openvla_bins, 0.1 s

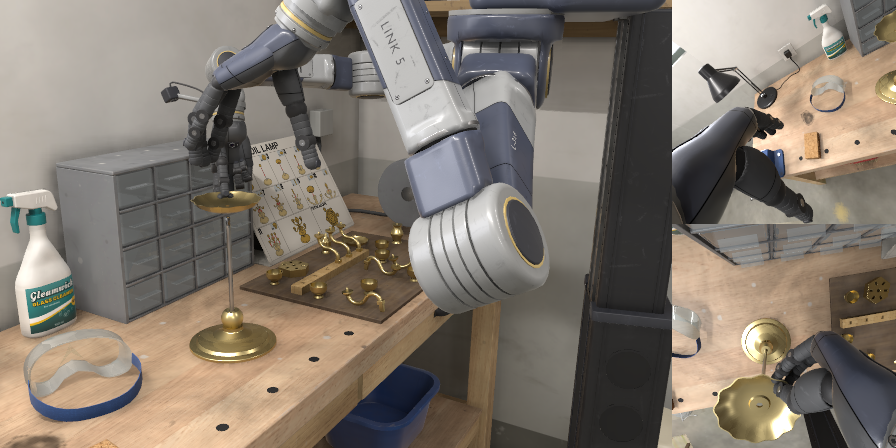R -197 -54 1161, 16 77 -61, -11 63 77, 0, tips 15 42 123, 23 52 124, 5 52 124, -10 43 56, -22 41 51. L -82 -73 701, 0 96 28, 96 8 -27, 96, tips 15 12 123, 21 -106 124, 4 -106 125, -13 -107 122, -28 -104 102. Base. Camera 536, 0 -96 -28

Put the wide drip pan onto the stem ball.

128 130 129 128 128 128 0 128 128 128 128 128 128 128 128 128 128 128 128 128 128 128 128 128 128 128 128 128 255 128 128 128 128 128 128 128 128 128 128 128 128 128 128 128 128 128 128
